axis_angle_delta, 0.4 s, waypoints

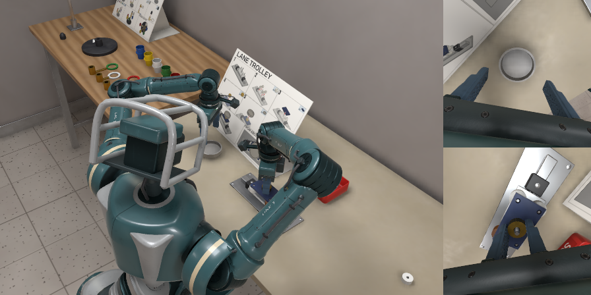R 394 -57 71, -1 -1 -100, 83 56 -1, 29. L 429 241 92, 0 1 -100, -91 -42 0, 94. Base. Camera -360 -650 1029, 52 55 -65, 73 -69 0

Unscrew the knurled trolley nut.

right position: 0.0 0.0 0.0; rotation: 0.01 0.01 1.00 51.9; gripper: 1.8
left position: 0.0 0.0 0.0
base: 0.0 0.0 0.0
